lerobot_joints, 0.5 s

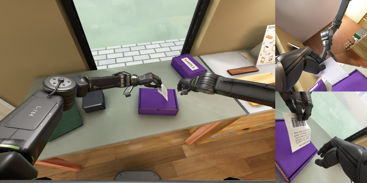R joints 81 62 -104 111 43 -46 59, 527 -237 1007, 2 1 -100, 98 20 2, 14, tips 13 26 105, 18 52 105, 3 53 105, -11 53 102, -23 55 92. L joints 72 13 -111 56 26 54 50, 533 -112 1044, -4 -82 -57, 2 57 -82, 0, tips 13 -36 103, 18 -44 106, 4 -46 104, -10 -41 101, -23 -42 92. Torso joints 857. Base. Head 0 52. Camera 130 -1 1520, 61 0 -79, 0 -100 0
{"right_j1.pos": 80.8, "right_j2.pos": 61.9, "right_j3.pos": -103.8, "right_j4.pos": 111.3, "right_j5.pos": 43.4, "right_j6.pos": -45.6, "right_j7.pos": 59.1, "right_grip.pos": 17, "right_thumb_x.pos": 12.6, "right_thumb_y.pos": 26.3, "right_thumb_z.pos": 104.8, "right_index_x.pos": 17.6, "right_index_y.pos": 52.4, "right_index_z.pos": 105.5, "right_middle_x.pos": 3.4, "right_middle_y.pos": 52.5, "right_middle_z.pos": 105.5, "right_ring_x.pos": -10.8, "right_ring_y.pos": 52.5, "right_ring_z.pos": 102.2, "right_little_x.pos": -22.7, "right_little_y.pos": 54.9, "right_little_z.pos": 91.7, "left_j1.pos": 72.2, "left_j2.pos": 12.8, "left_j3.pos": -110.6, "left_j4.pos": 56.0, "left_j5.pos": 26.2, "left_j6.pos": 54.1, "left_j7.pos": 50.3, "left_grip.pos": 0, "left_thumb_x.pos": 13.1, "left_thumb_y.pos": -36.0, "left_thumb_z.pos": 103.4, "left_index_x.pos": 17.8, "left_index_y.pos": -43.7, "left_index_z.pos": 105.6, "left_middle_x.pos": 3.8, "left_middle_y.pos": -46.0, "left_middle_z.pos": 104.3, "left_ring_x.pos": -10.3, "left_ring_y.pos": -41.4, "left_ring_z.pos": 101.4, "left_little_x.pos": -23.1, "left_little_y.pos": -41.7, "left_little_z.pos": 92.0, "t1.pos": 856.8, "forward.pos": 0.0, "left.pos": 0.0, "turn_left.pos": 0.0, "pan.pos": 0.0, "tilt.pos": 52.0}

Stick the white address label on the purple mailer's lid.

{"right_j1.pos": 80.8, "right_j2.pos": 61.9, "right_j3.pos": -103.8, "right_j4.pos": 111.3, "right_j5.pos": 43.4, "right_j6.pos": -45.6, "right_j7.pos": 59.1, "right_grip.pos": 17, "right_thumb_x.pos": 12.7, "right_thumb_y.pos": 26.3, "right_thumb_z.pos": 104.9, "right_index_x.pos": 17.6, "right_index_y.pos": 52.0, "right_index_z.pos": 105.6, "right_middle_x.pos": 3.4, "right_middle_y.pos": 52.6, "right_middle_z.pos": 105.5, "right_ring_x.pos": -10.9, "right_ring_y.pos": 52.4, "right_ring_z.pos": 102.3, "right_little_x.pos": -22.8, "right_little_y.pos": 54.7, "right_little_z.pos": 91.7, "left_j1.pos": 68.6, "left_j2.pos": 10.4, "left_j3.pos": -110.8, "left_j4.pos": 49.3, "left_j5.pos": 25.2, "left_j6.pos": 57.8, "left_j7.pos": 49.5, "left_grip.pos": 0, "left_thumb_x.pos": 15.3, "left_thumb_y.pos": -44.6, "left_thumb_z.pos": 100.2, "left_index_x.pos": 16.8, "left_index_y.pos": -33.9, "left_index_z.pos": 101.6, "left_middle_x.pos": 3.9, "left_middle_y.pos": -42.2, "left_middle_z.pos": 102.3, "left_ring_x.pos": -10.4, "left_ring_y.pos": -41.5, "left_ring_z.pos": 101.5, "left_little_x.pos": -23.1, "left_little_y.pos": -41.7, "left_little_z.pos": 92.0, "t1.pos": 856.8, "forward.pos": 0.0, "left.pos": 0.0, "turn_left.pos": 0.0, "pan.pos": 0.0, "tilt.pos": 52.0}
